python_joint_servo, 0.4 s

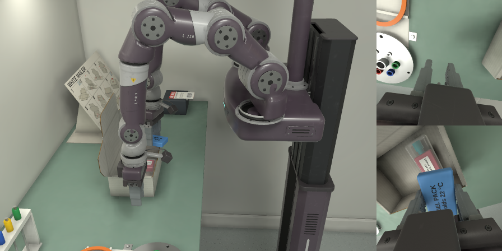R joints -20 58 -4 118 -139 -6 175, 401 -48 969, 3 9 -100, -28 -96 -9, 56. L joints 13 44 23 106 -3 6 -10, 395 268 964, 2 1 -100, 0 -100 -1, 28. Torso joints 885. Base. Camera 178 1079 1650, 7 -87 -48, -100 -7 -2
right.servo_j([-0.349, 1.017, -0.064, 2.052, -2.418, -0.109, 3.053])
right.gripper.move(0.056)
left.servo_j([0.229, 0.770, 0.401, 1.843, -0.055, 0.108, -0.173])
left.gripper.move(0.028)
torso.move(0.885)
base.move(0.000, 0.000, 0.000)

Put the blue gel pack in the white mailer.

right.servo_j([-0.471, 1.145, -0.187, 1.913, -2.514, -0.175, 3.061])
right.gripper.move(0.054)
left.servo_j([0.228, 0.699, 0.516, 1.772, -0.045, 0.133, -0.182])
torso.move(0.881)
